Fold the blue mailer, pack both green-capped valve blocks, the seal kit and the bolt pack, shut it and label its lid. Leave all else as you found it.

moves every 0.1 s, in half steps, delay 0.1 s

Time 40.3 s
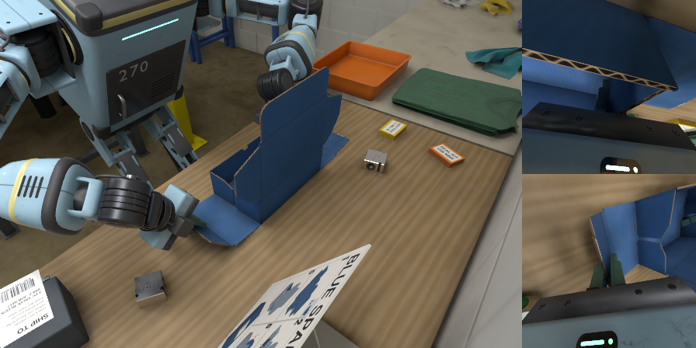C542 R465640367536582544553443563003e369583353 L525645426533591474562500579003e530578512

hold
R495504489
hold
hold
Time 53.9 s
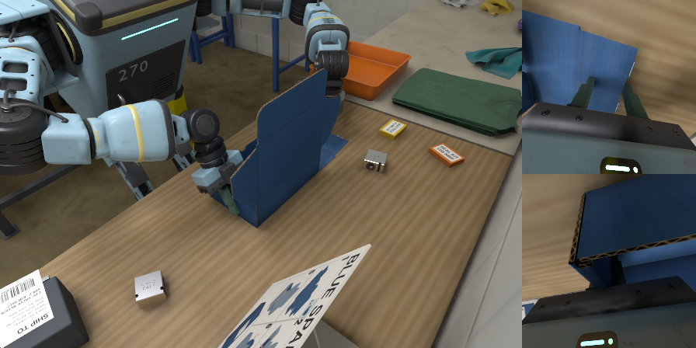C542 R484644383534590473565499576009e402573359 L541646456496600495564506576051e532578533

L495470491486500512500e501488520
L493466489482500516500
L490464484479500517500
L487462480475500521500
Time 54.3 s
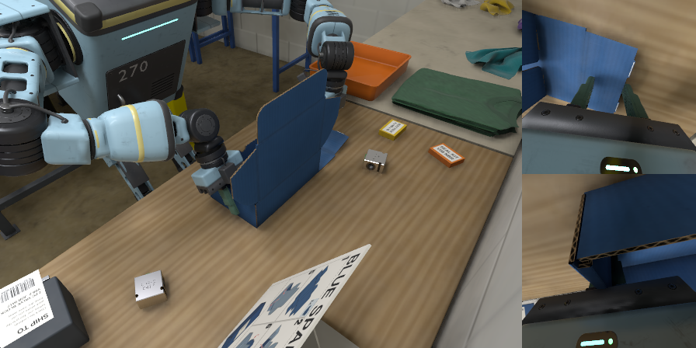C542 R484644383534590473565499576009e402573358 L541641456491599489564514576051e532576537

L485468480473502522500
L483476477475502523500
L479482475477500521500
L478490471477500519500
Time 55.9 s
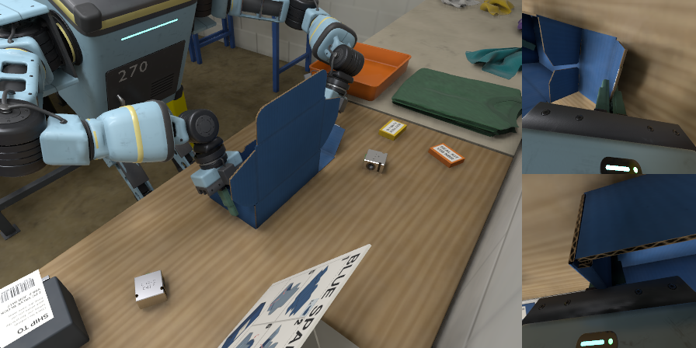C542 R483644382533590472565499576009e402573358 L535641449462581455553558562002e530586545

L506492503506500497500
L504480501509500493500e505474495
L502468498514500490500
L499462494516500488500
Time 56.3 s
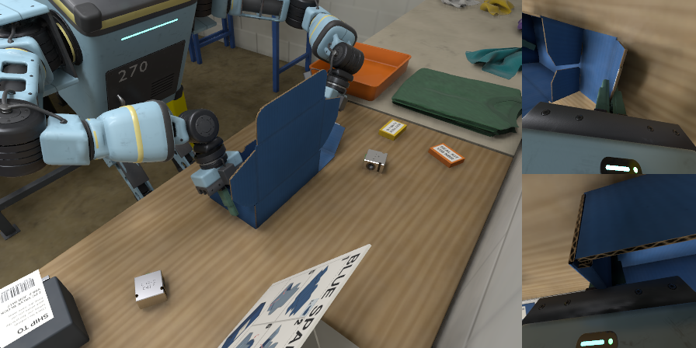C542 R484644382533590472565499576009e402573358 L535639449464583457554556563002e531584545

L495460489518500486500
L492458483516500486500
L487458478514500490500
L482462473509500493512
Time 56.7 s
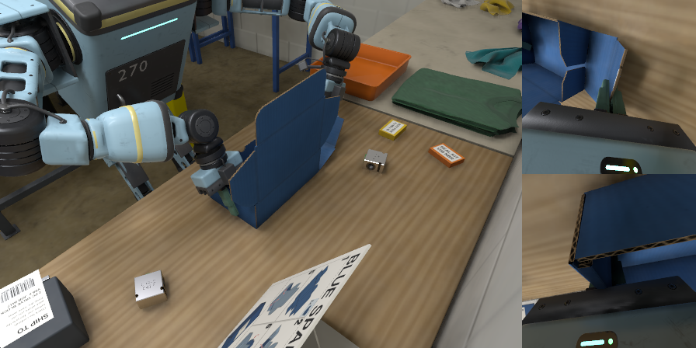C542 R484644382534590473565498576009e401573358 L534631447471589465558545568002e532577540

L475468464500500500500
L466470455491500509523
L462472452486500512500
L462474452486500512523
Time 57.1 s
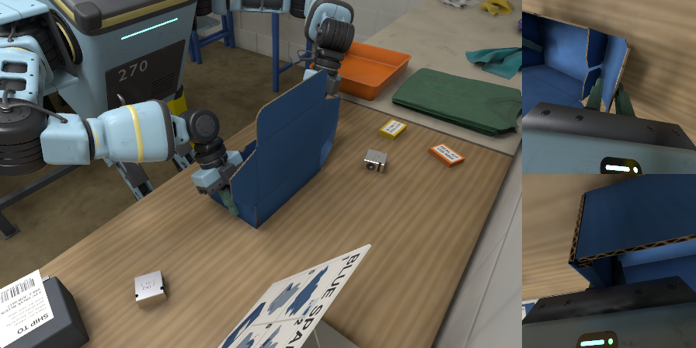C542 R484644382533590472565499576009e402573359 L528623440473591468559542569029e533574534

L462480454e500496472
L464482455497500504521e499492462
L466486457e499488465
L471492460e497496463
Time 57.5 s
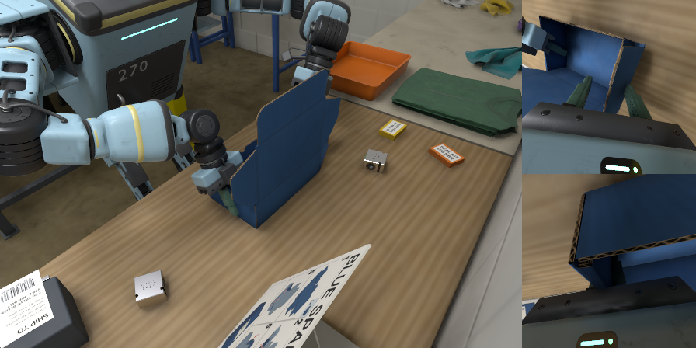C542 R484644382533590472565499576009e402573359 L519617430468587462556549566066e533573528

L473500462e497500467
L473508464
L476520470
L483526477500500500486
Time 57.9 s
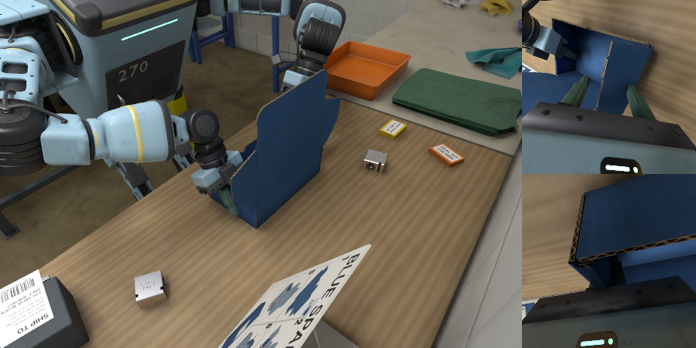C542 R484644382533590472565499576009e402573358 L514616423468587462556550566068e532573520

L493528489502500498500
L500526498505500497470
L509526509514500488500
L512524514523500481472
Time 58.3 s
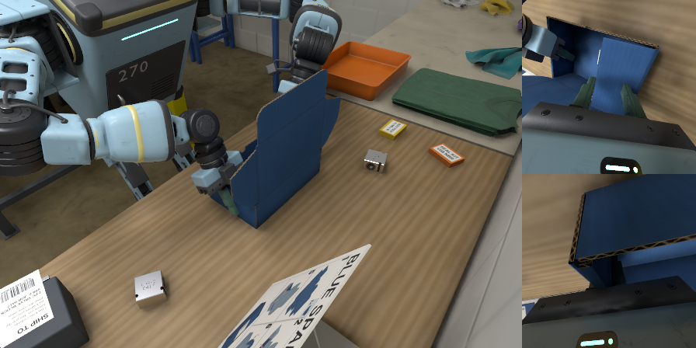C542 R484644382533590472565499576009e402573358 L512621421470588464557547568040e531574517

L514520516529500478500
L514514514530502476500
L512512514530502476505
L512508512530500476522
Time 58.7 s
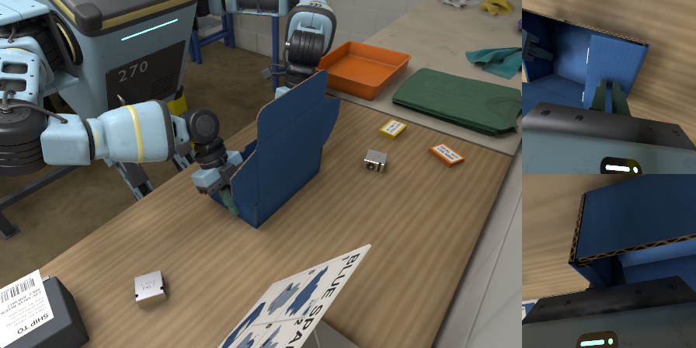C542 R484644382534590473565499576009e402573358 L514624424485597481563524574012e530569510

L512506512530500476500
L516504514525500477527e484470459
L518504517518500484500e491478481
L518502519509500493518
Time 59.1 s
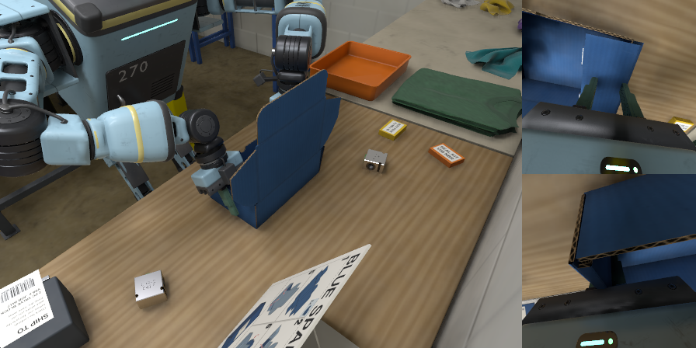C542 R484644382534590473565499576009e402573358 L516625426500600499565501576041e526563501

L516506516497500504500
L511508510486500512500
L505512505477500521500
L504514503475500523500
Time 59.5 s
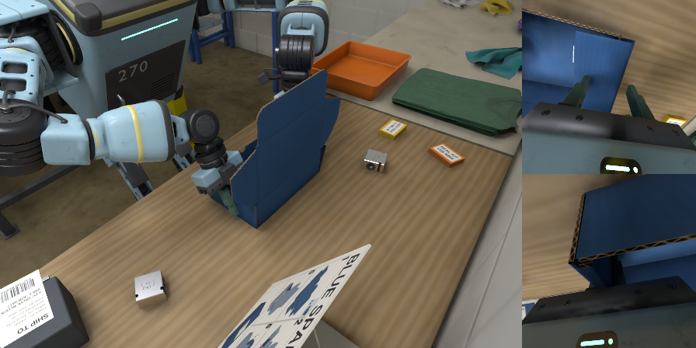C542 R484644382534590473565499576009e402573359 L519625429502600502565497576066e528563505

L502510500484500514500
hold
hold
hold
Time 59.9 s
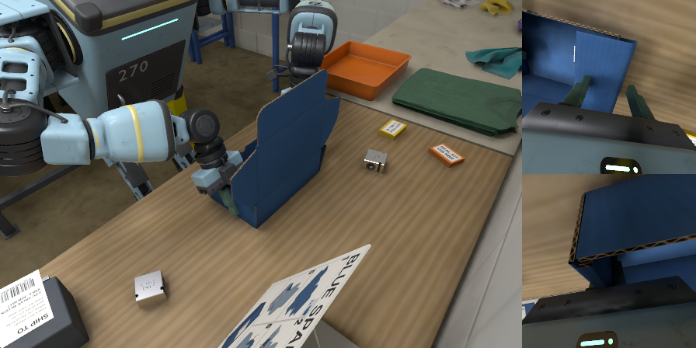C542 R484644382533590472565499576009e402573358 L519627430490599488564516575066e530568513

hold
L499508496491500509492
L495512491482500516480
L493516489486500512500
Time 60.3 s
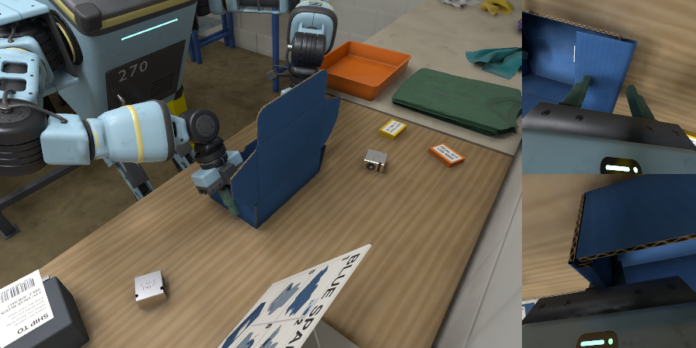C542 R484644382534590473565499576009e402573359 L519627430488598485564519575065e531568514

L490518486495500503493
L494520487503500494500
L499524494508500485500
L505526497509498481500
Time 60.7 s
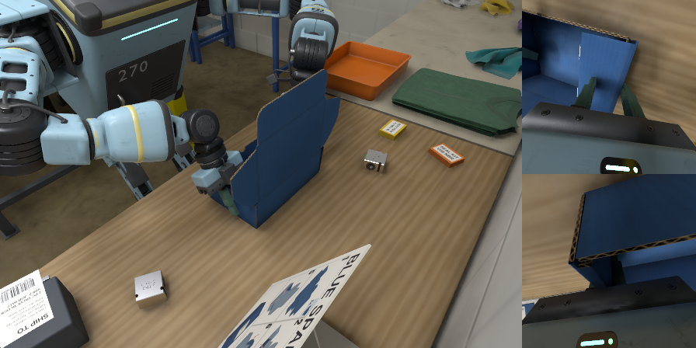C542 R484644382534590473565499576009e402573359 L517630427484597480563526573044e531572515

L505526497507498481500
L505528497505500478500
L507526495503500476497
L509524495502498474497
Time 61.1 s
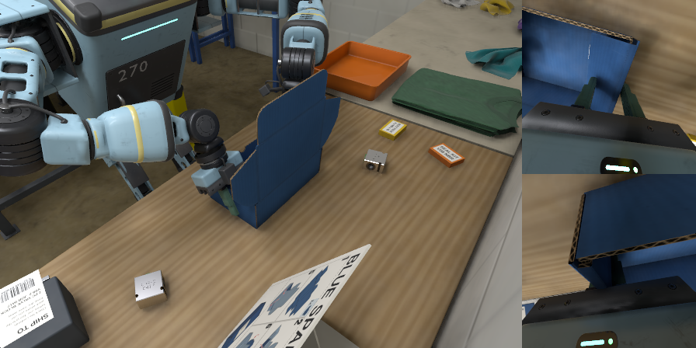C542 R484644382534590473565499576009e402573359 L517634427496599484565515575044e530571511

L509522495500496474496
L509524493492498473500
L511524491484500469500
L513518494482498471500
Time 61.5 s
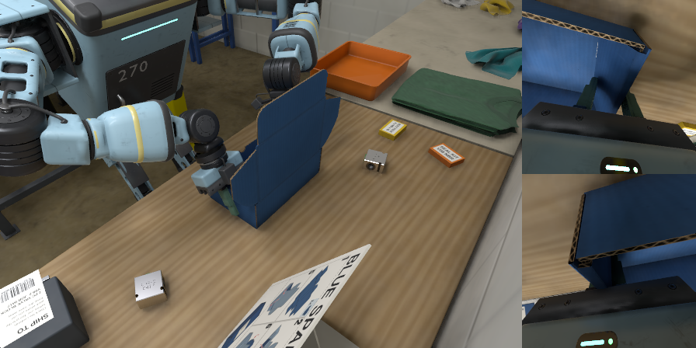C542 R484644382534590473565499576009e402573359 L519639426516597484565502576040e529571508

L513510494481498475488e501500504
L510506497488500486500
L511504506497500495490
L514504512500500498490
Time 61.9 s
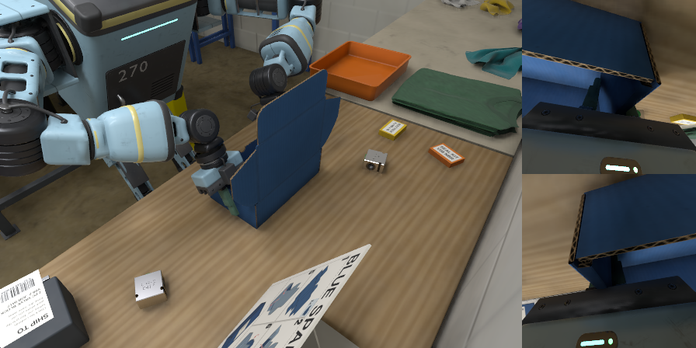C542 R484644382534590473565499576009e402573358 L521641425534589471565500576029e529571509

L516506514502500498490
L516506512504498499490
L513508510504498499492
L511508508505498497493
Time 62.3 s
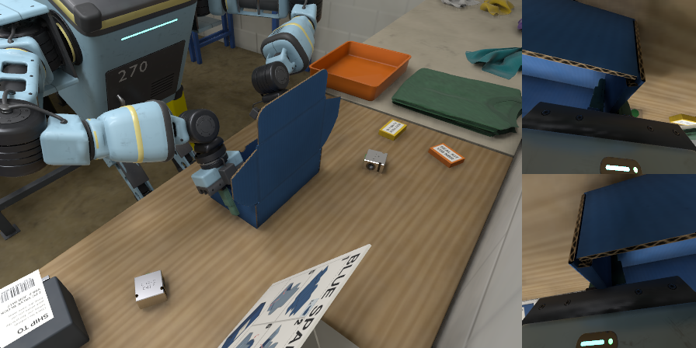C542 R484644382534590473564499576009e402573359 L522641426533589469565502576015e530571512

L509508505504500499495
L507508505504500499495
hold
hold
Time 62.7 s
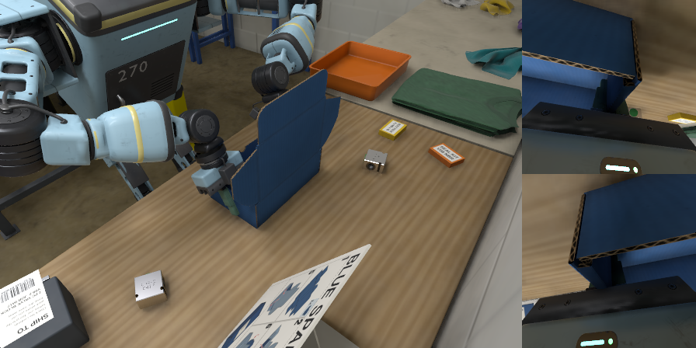C542 R484644382534590473564499576009e402573359 L522641427535589470565500576009e530571512

L508514503502500500508
L508522503
L508530503
L507534505502500500508
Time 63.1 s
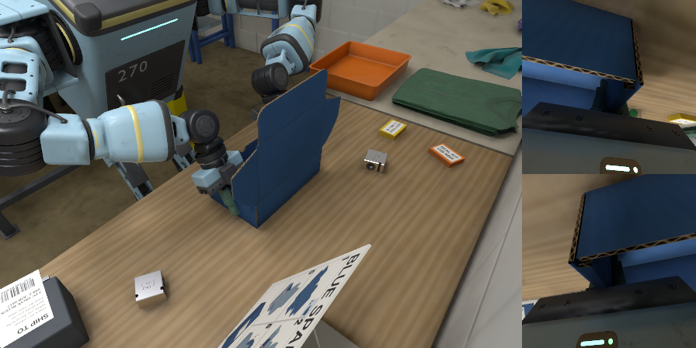C542 R484644382534590473564499576009e402573359 L522642427535589470565500576010e530571512

L507536505
L507538505
L507538505
hold
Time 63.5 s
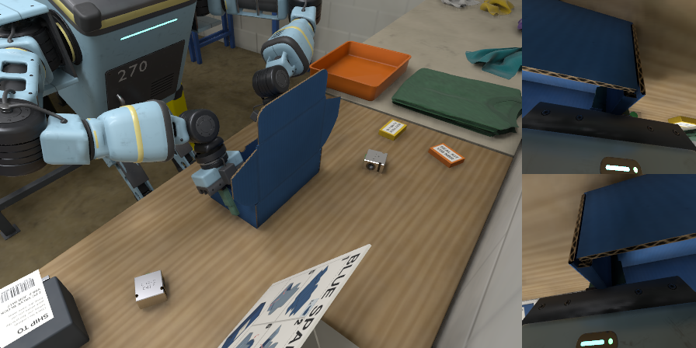C542 R484644382534590473565499576009e402573359 L522643427534590471565501576010e530572511

hold
hold
R499510496494500497519 L510526503499500496518
R499502496 L510516503
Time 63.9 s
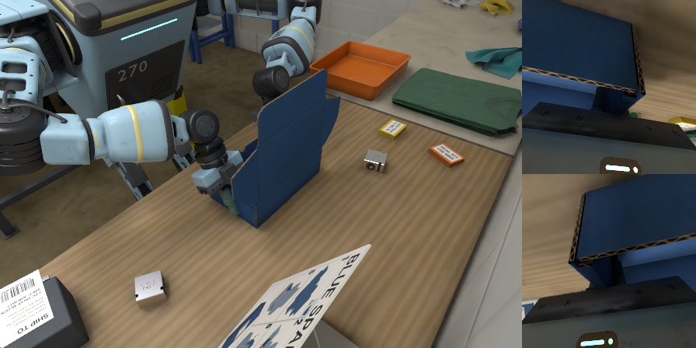C542 R484644382534590473565499576010e402573359 L522644427533590471565501576010e530572511

R501502496
hold
L508516501
hold
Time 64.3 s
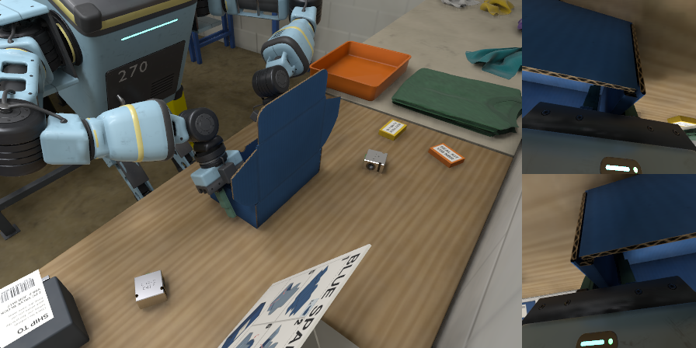C542 R484644382534589471565500576028e402573358 L522643427534590472564500577028e530572511

hold
hold
R500462500 L499474510500500502500
R498418500 L490432517503502505503
R495390503 L484398516503504505500
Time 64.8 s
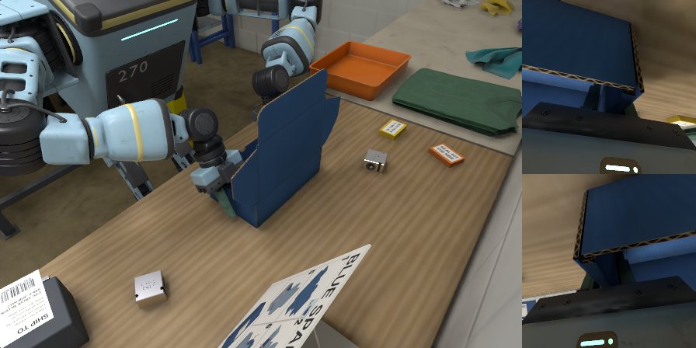C542 R484641382534589471565500576028e401571358 L522642428534590473564500577028e530571512

R485398504502500500508 L481400524505506505511
R464420483506508503500 L487414535507514507500
R441448459509516507517e443466486 L497432548511526510508
R425474441511522508500 L504452555513532510500
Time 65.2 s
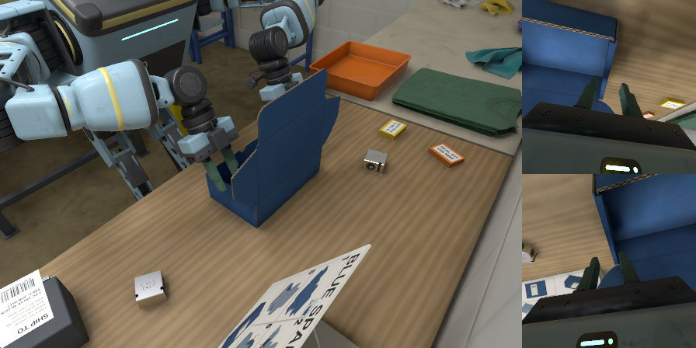C542 R480620381534590471566499575036e396561356 L519621433529592474568499573040e531560519

R420492434511526508509 L506468557513534510509
R419504430511526510500 L508476556511534508500
R423504427513526510510 L510478556511536508509e500490559
R433508418513526510500 L510478556511536508500e498490554
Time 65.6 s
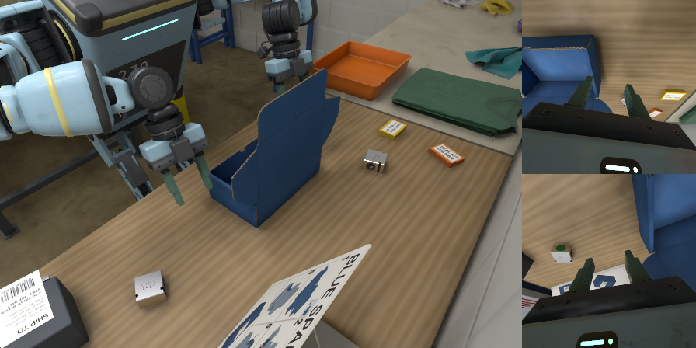C542 R463617367524594474578498562055e379559353 L520613445517596476584499554057e532556532

R444512413513526510509 L509482552511532508500
R455518407511524510500 L505490533507520505500
R463520404511524508507
R470518413509522507500
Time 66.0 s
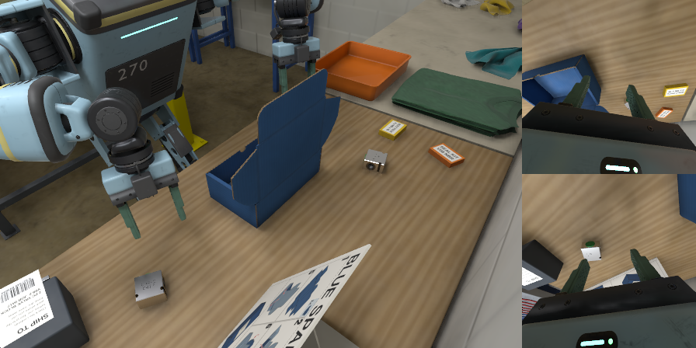C542 R452618351514597479588498548074e367561352 L522609455508598480594500535066e531555542

R474514428509518507500
R484508457506512503500
hold
hold
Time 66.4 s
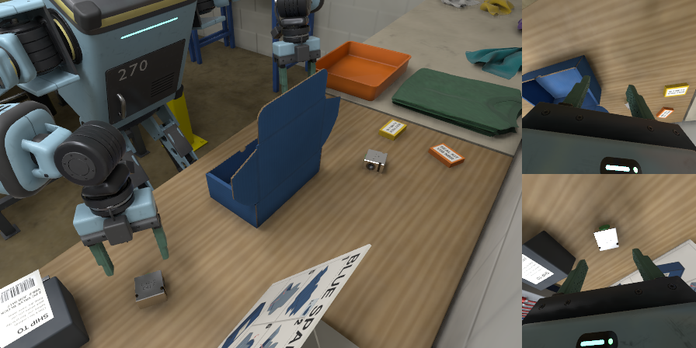C542 R446622334506599485594500534081e365563352 L522609456507598480594500533066e531555542

hold
hold
hold
R500500500 L500500502
L499500504
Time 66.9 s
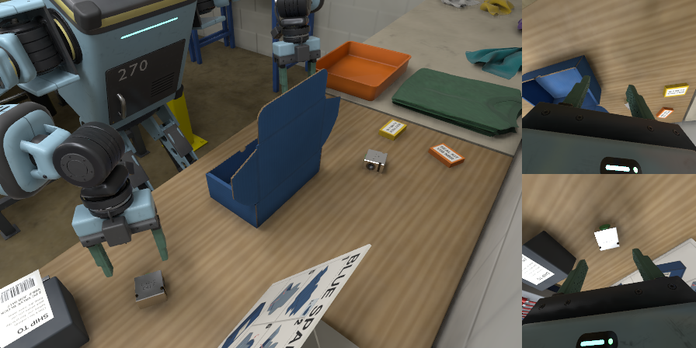C542 R446622333506599484594499533081e365563352 L522609456507598480594500534066e531555542

R498500502
hold
R500500500
hold
R500522500
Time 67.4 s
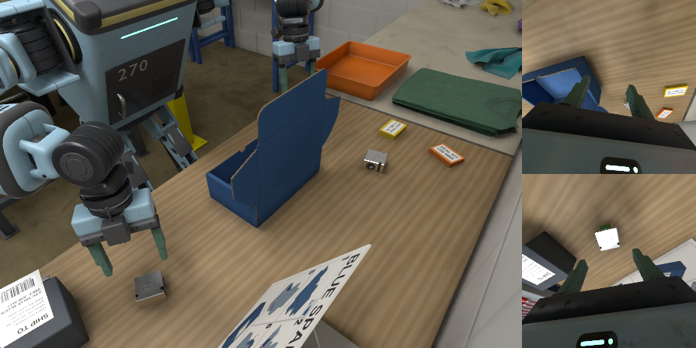C542 R445622333506599484594499534081e365563352 L522609456507598480594500534066e531555543

R500560498
R500584498500498502500
R502584498e514522498
R502572500 Le500500500
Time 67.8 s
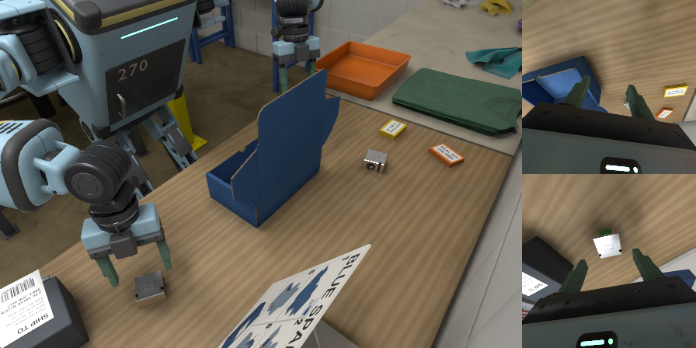C542 R445632333506599484594500534081e366567352 L522609456507598480594500534066e531555543

R500552500
R500532500
R500516500
hold
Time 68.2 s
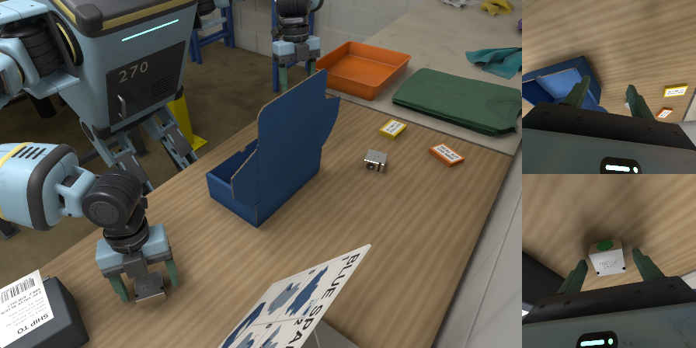C542 R446644333506599484594500534081e368570352 L522609456507598480594500534066e531555543

hold
R498500500500500500493
hold
R500500500
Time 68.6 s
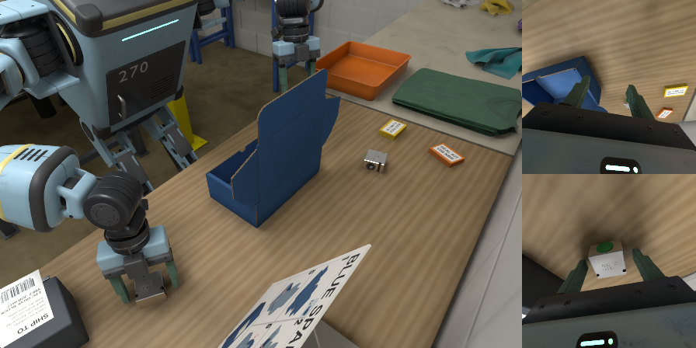C542 R446645333506599484594500534081e368570352 L522609456507598480594500534066e531555543

R500500500500500500493
hold
R500500500500500500493
hold
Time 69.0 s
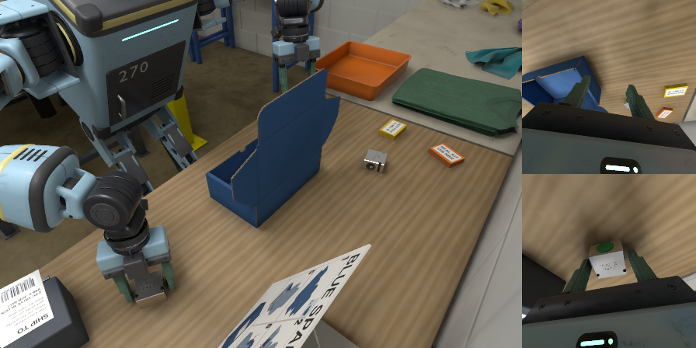C542 R446645333506599484594500534061e368570352 L522609456507598480594500534066e531555543

R500500500500500500493
hold
R500500500500500500493
hold
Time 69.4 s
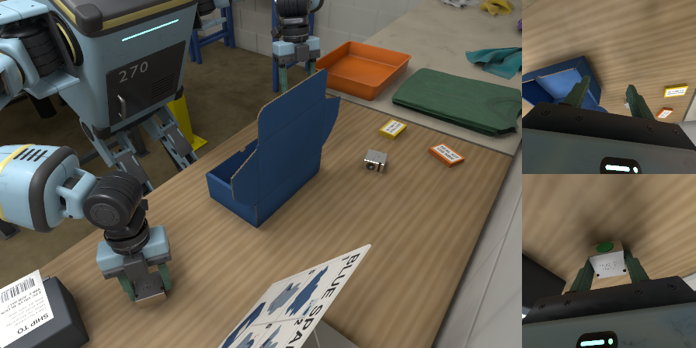C542 R446645333506599484594500534051e368570352 L522609456507598480594500534066e531555543

hold
hold
R500500500500500500493
R500500500500500500504
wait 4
R500454500
R502408500
R503384505
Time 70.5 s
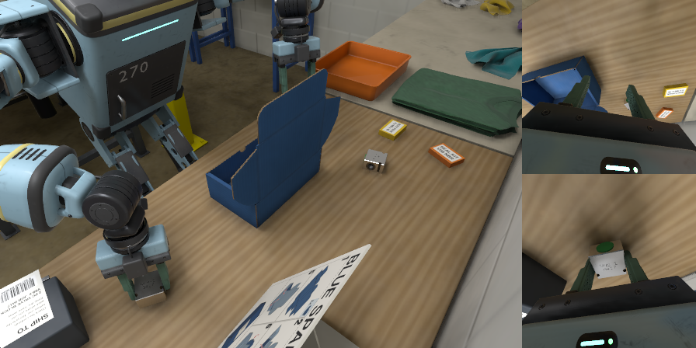C542 R445642333505599484594500534051e368569352 L522609456507598481594500534066e531555543

R504390513
R514418542500492500500
R526448574500486500500e512472502
R535474596500482500500
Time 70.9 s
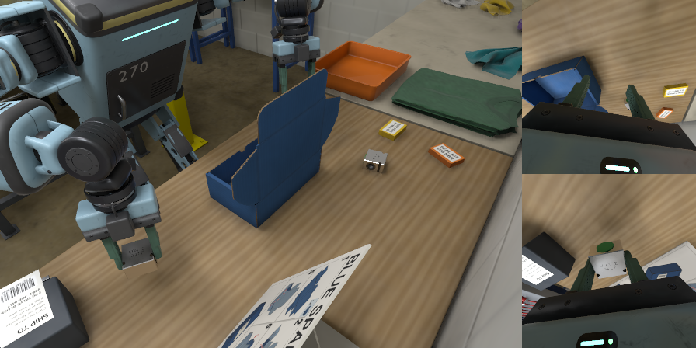C542 R447620337506599484593500536051e366562352 L522609456507598480594500534066e531555543

R540490601500480500500
R549500598500480500500
R560498591500480500500
R571500587500480500500e583488512
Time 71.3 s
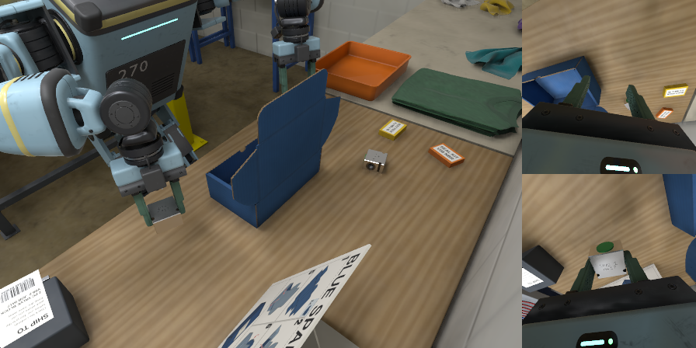C542 R455617358509598485587500549051e374559353 L522609456507598481594500534066e531555543

R577500582500480500500e587488516
R582498576500480498500e592492523
R580500576502480500500e587500526
R580496576500480500500e592498535
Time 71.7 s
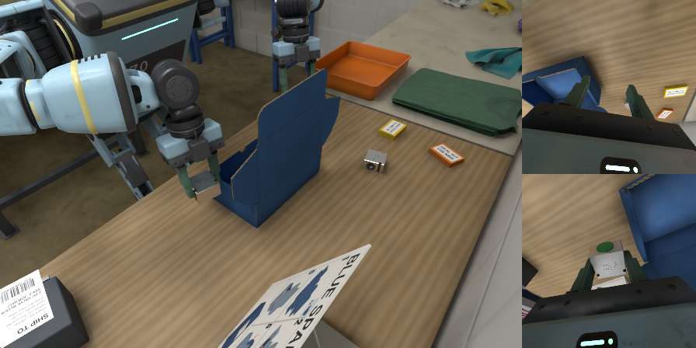C542 R471617376510599486579500562051e393558356 L522609456507598481594500534066e531555543

R580502576500480500500e585500538
R582514566500482498500e581508542
R578534551500484498500e575518543
R560564519500490498500
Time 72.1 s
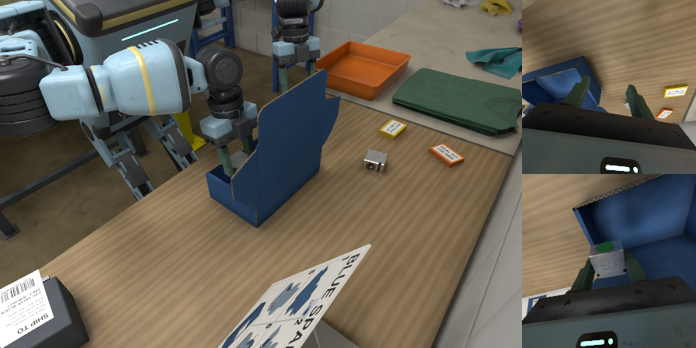C542 R489618392512599488569500572051e412558364 L522609456507598481594500534066e531555543

R540590491
R521592483500498500500
R510580487
R503560494
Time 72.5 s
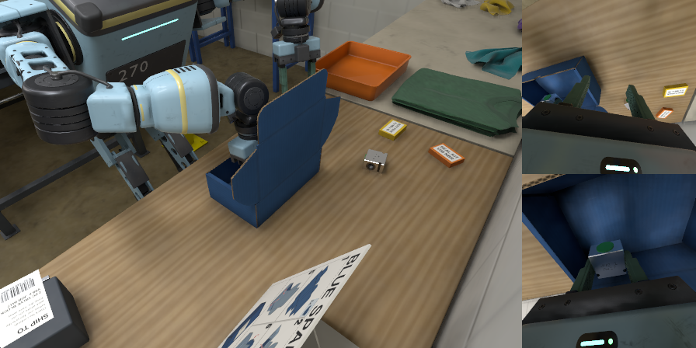C542 R498635393513599490565500576051e421567369 L522609456507598481594500534066e531555543

R500542498498500498512
hold
hold
hold
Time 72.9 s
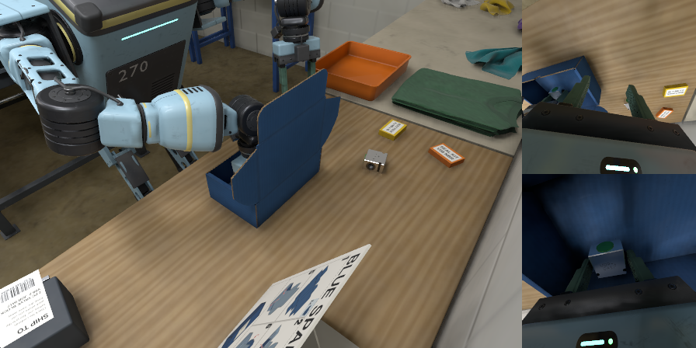C542 R499644393513598489565500576063e422572370 L522609456507598480594500534066e531555543

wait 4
R498500500
hold
hold
hold
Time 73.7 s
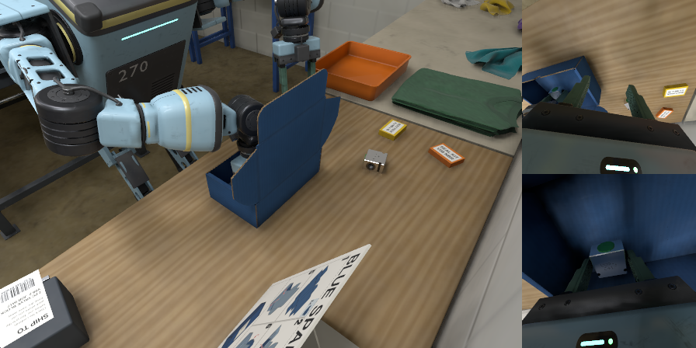C542 R499644392513598489565500576063e421572370 L522609456507598480594500534066e531555543

R500454500 L541500508498492498506
R495408503 L583500514496484497512
R486390512 L600504518494480497500
R469404520500498502500 L599508516493482495506
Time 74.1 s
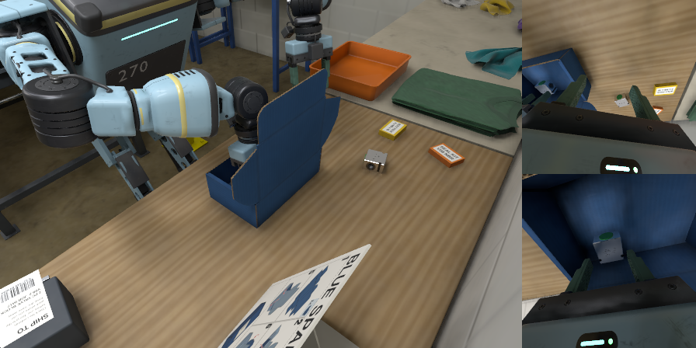C542 R498631393514598489565500576063e420567369 L533609458509597479591500541078e531556545

R447420507500490500500 L599512512493482495500
R425438489500478500500 L598516508495480495506
R409460471500470500500e408478453 L598520506495480495500e503506494
R405476460500464500503e394486453 L596522505495482495505
